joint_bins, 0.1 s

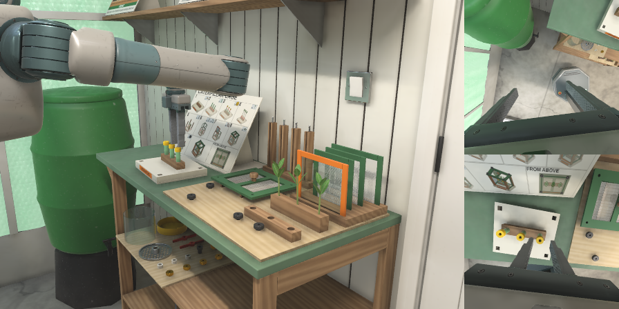R joints 79 33 -83 102 -98 94 -85, 597 -143 124, -1 -1 -100, -45 -89 1, 44. L joints 110 79 -83 128 -70 108 -127, 397 420 338, 0 0 -100, 0 -100 0, 128. Torso joints 783. Base. Camera -484 -1012 456, 83 50 -26, 52 -86 0

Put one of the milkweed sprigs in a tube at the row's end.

129 131 126 125 131 136 142 88 128 128 128 128 128 128 128 255 128 128 128 128
